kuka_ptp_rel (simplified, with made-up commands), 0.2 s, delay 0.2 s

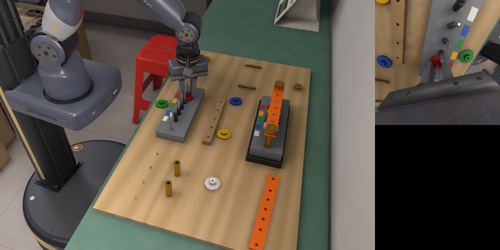R joints -16 32 100 0 49 66, 444 108 856, -1 -1 -100, -77 -64 1, 22. Torso joints 446. Base. Camera 773 -647 1521, -29 66 -70, 92 40 0

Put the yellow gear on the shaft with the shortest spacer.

PTP_REL {A1 0.08, A2 -2.16, A3 -0.96, A4 0.01, A5 3.12, A6 -0.10}
